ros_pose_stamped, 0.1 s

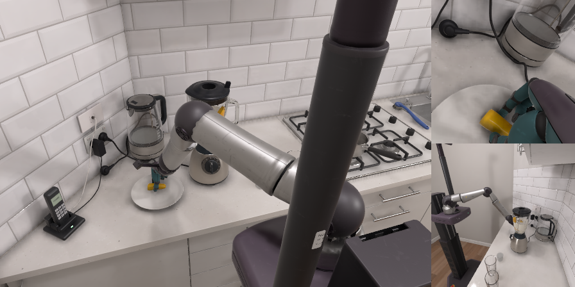R 677 289 931, 1 20 -98, 100 -3 0, 13, tips 15 25 124, 15 64 126, 6 43 74, -10 40 66, -22 39 59. Camera -279 350 1805, 77 -25 -59, -30 -95 1
pose: {position: {x: 0.6770, y: 0.2889, z: 0.9310}, orientation: {x: -0.715, y: -0.692, z: -0.076, w: 0.070}}
gripper: {position: 0.0134}
thumb: {thumb_x: 0.0151, thumb_y: 0.0251, thumb_z: 0.1242}
index: {index_x: 0.0154, index_y: 0.0638, index_z: 0.1256}
middle: {middle_x: 0.0059, middle_y: 0.0432, middle_z: 0.0736}
ring: {ring_x: -0.0097, ring_y: 0.0404, ring_z: 0.0658}
little: {little_x: -0.0215, little_y: 0.0391, little_z: 0.0595}

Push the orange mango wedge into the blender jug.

pose: {position: {x: 0.6769, y: 0.2883, z: 0.9301}, orientation: {x: -0.715, y: -0.692, z: -0.075, w: 0.069}}
gripper: {position: 0.0087}
thumb: {thumb_x: 0.0150, thumb_y: 0.0264, thumb_z: 0.1242}
index: {index_x: 0.0154, index_y: 0.0583, index_z: 0.1256}
middle: {middle_x: 0.0058, middle_y: 0.0437, middle_z: 0.0735}
ring: {ring_x: -0.0097, ring_y: 0.0404, ring_z: 0.0656}
little: {little_x: -0.0209, little_y: 0.0390, little_z: 0.0589}
